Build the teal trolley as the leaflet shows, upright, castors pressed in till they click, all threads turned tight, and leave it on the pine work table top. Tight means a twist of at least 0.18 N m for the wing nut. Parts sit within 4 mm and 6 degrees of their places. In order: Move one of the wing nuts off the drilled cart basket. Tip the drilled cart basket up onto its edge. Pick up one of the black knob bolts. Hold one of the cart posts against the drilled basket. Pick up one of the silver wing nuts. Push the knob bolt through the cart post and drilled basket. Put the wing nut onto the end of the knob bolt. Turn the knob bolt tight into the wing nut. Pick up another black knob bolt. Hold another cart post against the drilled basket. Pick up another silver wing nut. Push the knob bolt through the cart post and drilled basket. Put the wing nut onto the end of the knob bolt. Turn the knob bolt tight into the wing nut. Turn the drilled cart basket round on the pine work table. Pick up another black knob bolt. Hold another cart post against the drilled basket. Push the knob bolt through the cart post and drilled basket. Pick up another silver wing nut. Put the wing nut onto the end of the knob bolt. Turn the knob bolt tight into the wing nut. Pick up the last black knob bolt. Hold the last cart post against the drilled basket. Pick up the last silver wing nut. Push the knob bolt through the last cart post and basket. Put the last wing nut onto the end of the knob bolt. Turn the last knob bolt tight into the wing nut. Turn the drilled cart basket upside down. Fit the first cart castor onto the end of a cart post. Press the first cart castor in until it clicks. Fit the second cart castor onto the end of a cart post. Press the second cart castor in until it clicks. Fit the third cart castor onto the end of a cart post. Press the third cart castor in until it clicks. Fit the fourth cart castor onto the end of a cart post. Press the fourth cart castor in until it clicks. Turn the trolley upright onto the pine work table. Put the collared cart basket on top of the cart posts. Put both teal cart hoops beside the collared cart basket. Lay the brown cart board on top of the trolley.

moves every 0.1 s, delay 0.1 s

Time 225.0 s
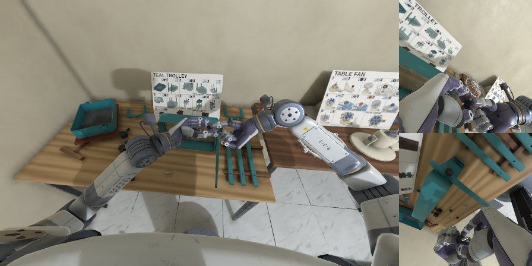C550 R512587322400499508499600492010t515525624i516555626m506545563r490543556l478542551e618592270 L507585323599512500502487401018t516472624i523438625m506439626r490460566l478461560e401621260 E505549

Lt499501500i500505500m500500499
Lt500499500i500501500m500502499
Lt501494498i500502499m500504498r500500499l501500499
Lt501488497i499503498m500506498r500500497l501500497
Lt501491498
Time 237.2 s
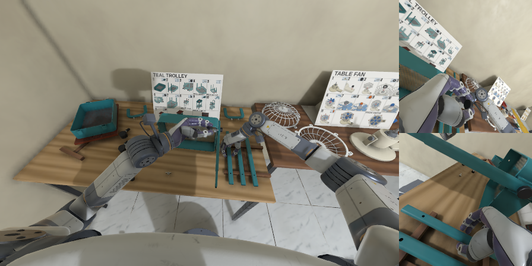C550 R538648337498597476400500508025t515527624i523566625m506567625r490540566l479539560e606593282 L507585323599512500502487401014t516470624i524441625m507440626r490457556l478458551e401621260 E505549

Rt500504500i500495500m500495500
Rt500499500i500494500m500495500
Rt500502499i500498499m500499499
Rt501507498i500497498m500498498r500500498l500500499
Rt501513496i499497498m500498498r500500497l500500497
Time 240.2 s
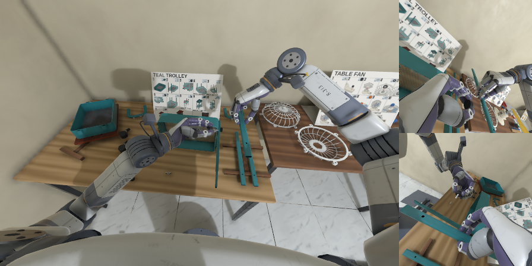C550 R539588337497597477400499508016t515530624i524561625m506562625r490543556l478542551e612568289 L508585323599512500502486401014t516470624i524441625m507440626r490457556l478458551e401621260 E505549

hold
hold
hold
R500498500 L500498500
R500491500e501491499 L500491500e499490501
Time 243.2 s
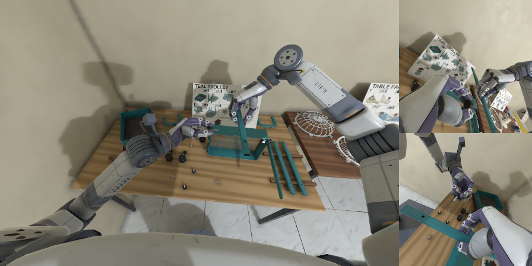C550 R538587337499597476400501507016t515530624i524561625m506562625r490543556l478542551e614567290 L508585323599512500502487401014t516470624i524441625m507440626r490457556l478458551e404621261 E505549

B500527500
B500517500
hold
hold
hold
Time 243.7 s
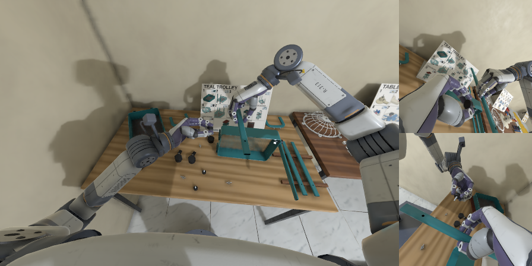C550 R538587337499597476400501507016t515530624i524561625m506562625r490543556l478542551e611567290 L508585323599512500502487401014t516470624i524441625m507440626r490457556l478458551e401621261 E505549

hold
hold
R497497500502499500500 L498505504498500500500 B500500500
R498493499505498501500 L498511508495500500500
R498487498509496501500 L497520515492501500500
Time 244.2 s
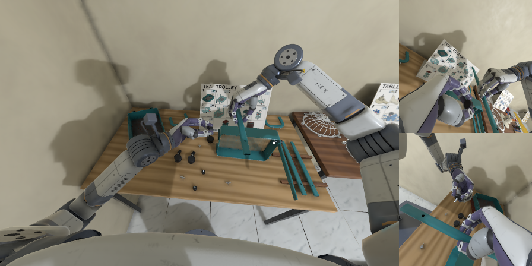C550 R538586337499597478400500506016t515530624i524561625m506562625r490543556l478542551e611567290 L508587324599512500502484401014t516470624i524441625m507440626r490457556l478458551e401621261 E505549

R496484497512495501500 L496528522489501501500
R493482496514494502500 L493534527486501501500
R494481496515493502500 L492538530484501501500
R496483496516492502500 L493540530483501501500
R497487496516491502500 L494540530483501501500
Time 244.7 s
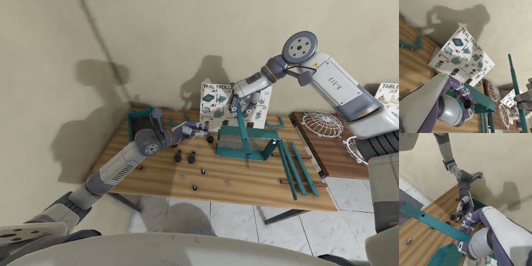C550 R535577336497600502400497494016t515530624i524561625m506562625r490543556l478542551e613564289 L505604337599512495500461408014t516470624i524441625m507440626r490457556l478458551e398617265 E505549

R498492495515491502500 L494539530484501501500
R499495495515490502500 L493539530484501501500
R500499495514490502500 L494536527485500501500
R501503495514489502500 L495531524487500501500
R503507494514489502500 L496524518491501501500
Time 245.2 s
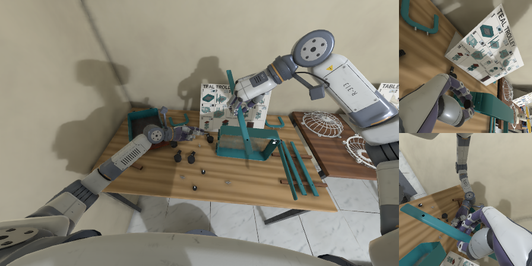C550 R534574335490595529403498476016t515530624i524561625m506562625r490543556l478542551e616565285 L501625353599511489499436424014t516470624i524441625m507440626r490457556l478458551e401615273 E505549

R504509493514489501500 L498515511494500501500
R504510493514489501500 L499506505
R504511492513488501500
R503512492513488500500 L500500500
R502511492513489499500
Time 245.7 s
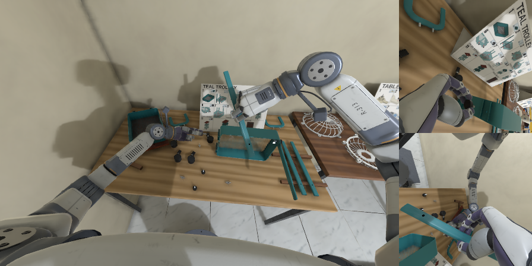C550 R535580332479583551412506453016t516530624i524562625m506562625r490543556l478542551e623572276 L500630357599511488499430429014t516470624i524441625m507440626r490457556l478458551e404615277 E505549

R502510492513489498500
R501509492513489497500
R500508492513489497500
R499506491513489496500
R499505491513489495500
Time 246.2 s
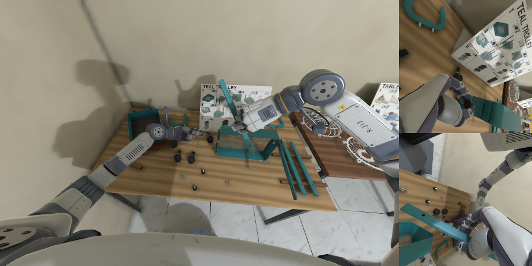C550 R535584328471571564422522441016t516530624i524562625m506562625r490543556l478542551e626574271 L500630357599511488499430429014t516470624i524441625m507440626r490457556l478458551e404615277 E505549

R497503492513489494500
R496503492513489493500
R495502492513490493500
R495502493512489493500t500511497m500495498
R495501493512489492500
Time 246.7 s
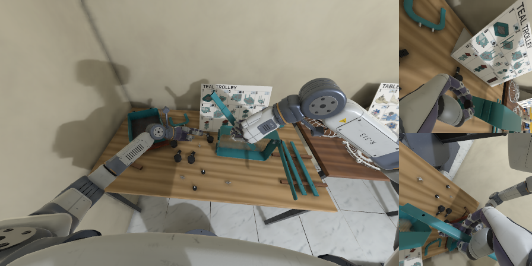C550 R533585324464556574441548435016t515530624i524562625m506562625r490543556l478542551e627574268 L500630357599511488499430429014t516470624i524441625m507440626r490457556l478458551e404615277 E505549

R494501494512489492500
R493501494512489491500
R492502495511489491500
R492502496511489491500
R492503497510489491500
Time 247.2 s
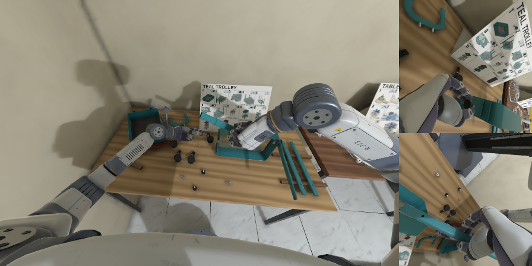C550 R529586321456546577465571438016t515531624i524562625m507562625r490543556l478542551e625574271 L500630357599511488499430429014t516470624i524441625m507440626r490457556l478458551e404615277 E505549

R492504498509489491500
R492505498509489491500
R492506499509488490500
R491508500509488490500
R492510501508488490500
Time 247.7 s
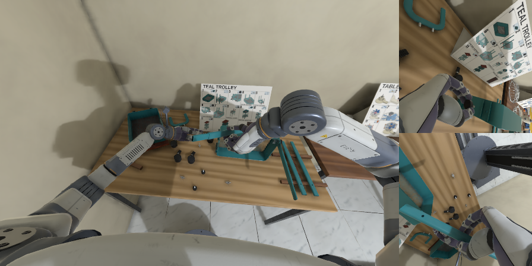C550 R524589320447541574492585447016t515531624i524562625m507562625r490543556l478542551e621574277 L500630357599511488499430429014t516470624i524441625m507440626r490457556l478458551e404615277 E505549

R492512502507487491500
R492513503507487491500
R491515503507487491500
R491517504506486490500
R491520505505485490500
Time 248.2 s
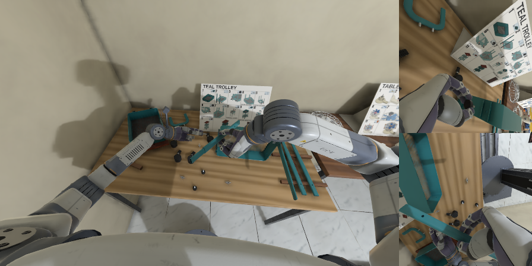C550 R520596321438541566516590459016t515531624i524562625m507562625r490543556l478542551e618576280 L500630357599511488499430429014t516470624i524441625m507440626r490457556l478458551e404615277 E505549

R492521507505486491500
R492524507505485491500
R492525507504485492500
R491526508503485492500
R492527509503484492500 Lt502488497
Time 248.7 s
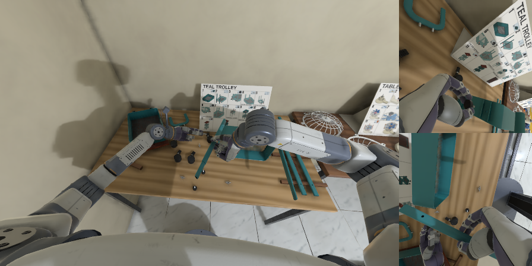C550 R514609325428547551541588475016t515531624i524562625m507562625r490543556l478542551e613579284 L500630357599511488499430429014t516470624i524441625m507440626r490457556l478458551e404615277 E505549

R493528509503485493500
R495527508502487494500
R500524505501490495500e498502501
R505522503501493497500e503501497
R509517501501497498500 Lt500490497m499505498
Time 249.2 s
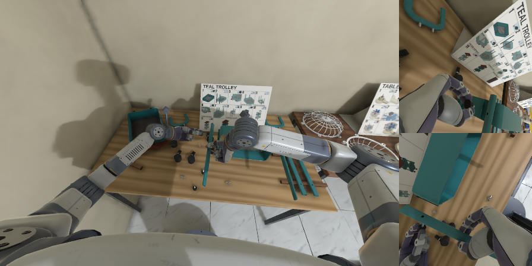C550 R512623328424554535555583491016t515531624i524562625m507562625r490543556l478542551e609582286 L500630357599511488499430429014t517469624i524441625m507440626r490457556l478458551e404615277 E505549

R511514499
R509510499500500500500 Lt499492497i499503499
R506506499t502511497i499495499m499494497
Ll500500501
Lt500492498
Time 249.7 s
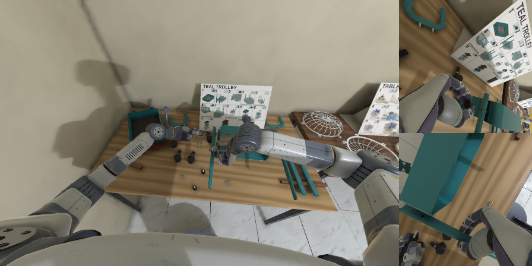C550 R516629328423555534556583492016t515531624i523562626m506562625r490543556l478542551e613583282 L500630357599511488499430429015t516470624i524440625m506440626r490457556l478458551e404615277 E505549

R500500500
hold
hold
R501500500501500499500 Lt500491498
R502500500 Li500504499
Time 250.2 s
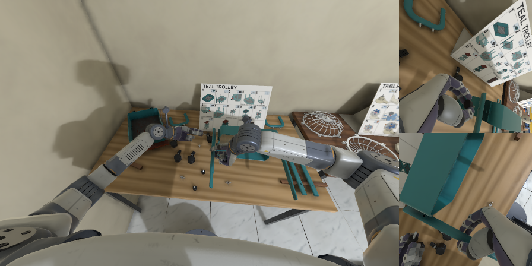C550 R517629328424555534556582493016t516531624i523562626m506562625r490543556l478542551e613583282 L500630357599511488499430429015t516470624i524440625m506440626r490457556l478458551e404615277 E505549

R504499499502501498500 Ll501500500
R506499499503501498500 Lt500490497
R506499499502501498500
R505500500501500499500
R505500500 Lm500506498
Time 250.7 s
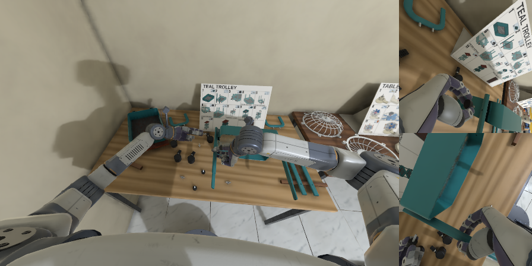C550 R519629328426556537559581494016t516531624i523562626m506562625r490543556l478542551e614583281 L500630357599511488499430429014t516469624i524441625m506440626r490457556l478458551e404615277 E505549

R504500499
R502500499
R501500500 Lt499490497i499505498
R500501500499500500500 L501500500
R500501500t500510497m500495498 L503500500t500489497
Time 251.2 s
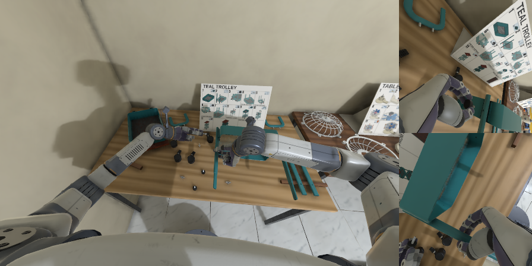C550 R521629328426556536559581495016t516531624i523562626m506562625r490543556l478542551e615582280 L500630357599511488499430429014t516469624i524441625m506440626r490457556l478458551e404615277 E505549

R500501500499500503500 L507500499i499504499
R501501500499501506500 L510500498
R502502500500501508500 L513500498
R502502500502500511500 L513500499
R502502500502500512500 L511500499
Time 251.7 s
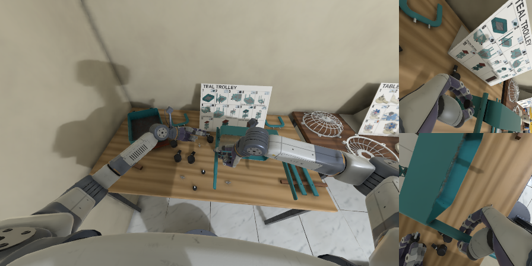C550 R521630328421549537551586494016t515531624i523562626m506562625r490543556l478542551e617583277 L505630356599511488499430429014t515469624i524441625m506440626r490457556l478458551e406616278 E505549

R502501499502500512500 L508500499
R502501499502500513500 L506500499
R501502499501500513500 L505500499
R501503500501500512500 L504500499
R502502500502500512500 L504500500
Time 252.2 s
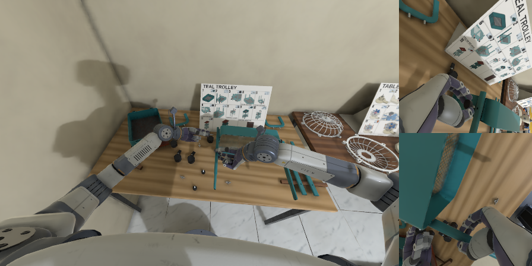C550 R521630328412528538529596496016t515531624i523562626m506562625r490543556l478542551e623585267 L509630356599511488499430429014t515469624i524441625m506440626r490457556l478458551e409616279 E505549

R501502500502500513500 L504500500
R501502500501501513500 L504500499
R501502500501501511500 L504500499e500498502
R501502499502500510500 L504500499
R501502499502500507500 L503500500
